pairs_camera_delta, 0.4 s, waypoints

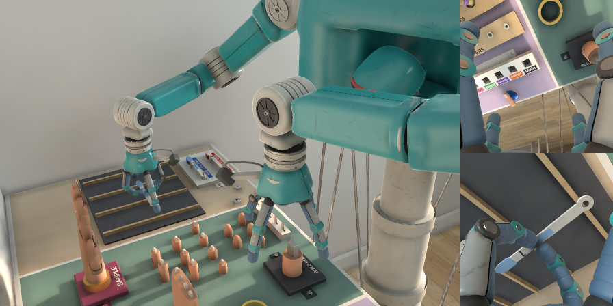R -207 99 1142, 4 88 47, -89 24 -39, 5, tips 0 -9 112, 89 0 114, 0 9 112, -88 0 115. L 84 124 728, 4 88 47, -72 -30 62, 126, tips 0 73 123, 73 0 123, 0 -73 123, -73 0 123. Base. Camera 666, -4 -88 -47

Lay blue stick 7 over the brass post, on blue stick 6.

R: position x=+50 y=-44 z=+78 rotation rx=+0.0 ry=+0.4 rz=+0.0 grip=-4 thumb thumb_x=+0 thumb_y=+3 thumb_z=-2 index index_x=-2 index_y=+0 index_z=+1 middle middle_x=+0 middle_y=-5 middle_z=-3 ring ring_x=+1 ring_y=+0 ring_z=+1 | L: position x=+0 y=-1 z=+1 | base forward=+0 left=+0 turn_left=+0.0
